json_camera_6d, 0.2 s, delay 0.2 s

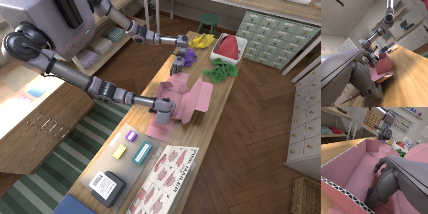R 37 7 990, -4 27 96, 44 -86 26, 31, tips 19 16 108, 24 80 113, 5 44 75, -11 40 66, -27 38 59. L 92 -231 1055, -17 90 40, 26 -35 90, 34, tips 15 -13 111, 24 -79 113, 5 -44 75, -11 -40 66, -27 -38 59. Base. Camera 1669, -2 -50 -87
{"right": {"position": [0.037, 0.007, 0.990], "rotation": [-0.899, -0.431, 0.080, 0.436, -0.861, 0.260], "gripper": 0.031, "thumb": [0.019, 0.016, 0.108], "index": [0.024, 0.080, 0.113], "middle": [0.005, 0.044, 0.075], "ring": [-0.011, 0.040, 0.066], "little": [-0.027, 0.038, 0.059]}, "left": {"position": [0.092, -0.231, 1.055], "rotation": [-0.949, -0.261, 0.177, 0.263, -0.348, 0.900], "gripper": 0.034, "thumb": [0.015, -0.013, 0.111], "index": [0.024, -0.079, 0.113], "middle": [0.005, -0.044, 0.075], "ring": [-0.011, -0.040, 0.066], "little": [-0.027, -0.038, 0.059]}, "base": [0.000, 0.000, 0.000]}

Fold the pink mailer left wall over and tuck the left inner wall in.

{"right": {"position": [0.034, 0.009, 1.000], "rotation": [-0.901, -0.428, 0.072, 0.432, -0.869, 0.243], "gripper": 0.035, "thumb": [0.011, 0.011, 0.112], "index": [0.024, 0.079, 0.112], "middle": [0.005, 0.044, 0.075], "ring": [-0.011, 0.040, 0.066], "little": [-0.027, 0.038, 0.060]}, "left": {"position": [0.090, -0.202, 0.965], "rotation": [-0.949, -0.262, 0.175, 0.254, -0.309, 0.917], "gripper": 0.033, "thumb": [0.015, -0.014, 0.111], "index": [0.024, -0.079, 0.113], "middle": [0.005, -0.044, 0.075], "ring": [-0.011, -0.040, 0.066], "little": [-0.027, -0.038, 0.059]}, "base": [0.000, 0.000, 0.000]}
